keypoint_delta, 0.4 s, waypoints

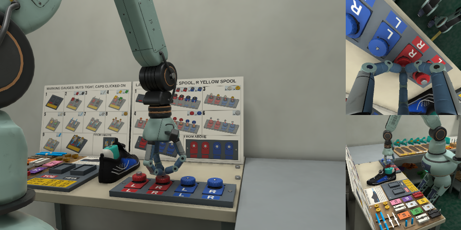R -34 221 691, 1 100 0, -99 1 13, 10, tips 0 -13 133, 12 6 133, -11 6 133. Base. Camera 265, 0 10 100, 100 4 0

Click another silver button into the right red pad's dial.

R500509500490500501510500499t500507496i490494493m509495494 B500500500
